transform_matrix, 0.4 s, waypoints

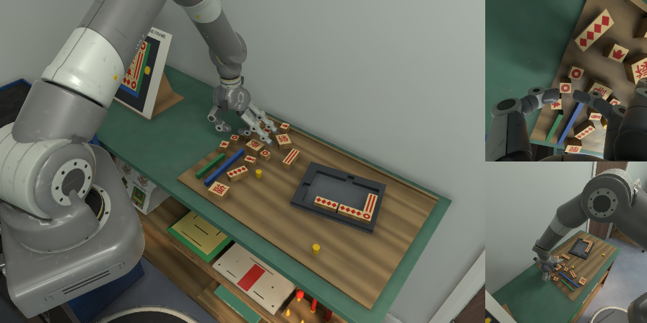R 560 345 53, 3 -4 -100, 66 -75 5, 22, tips 0 -24 158, 30 125 157, 0 22 160, -30 125 157. Camera 124 -485 805, 36 64 -68, 87 -49 0
matrix: 0.752 0.658 0.031 0.560 0.659 -0.751 -0.039 0.345 -0.002 0.050 -0.999 0.053; gripper: 0.022; thumb: 0.000 -0.024 0.158; index: 0.030 0.125 0.157; middle: 0.000 0.022 0.160; ring: -0.030 0.125 0.157

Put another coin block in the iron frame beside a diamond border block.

matrix: 0.762 0.647 0.035 0.559 0.648 -0.761 -0.043 0.345 -0.001 0.056 -0.998 0.033; gripper: 0.014; thumb: 0.000 -0.019 0.158; middle: 0.000 0.017 0.160
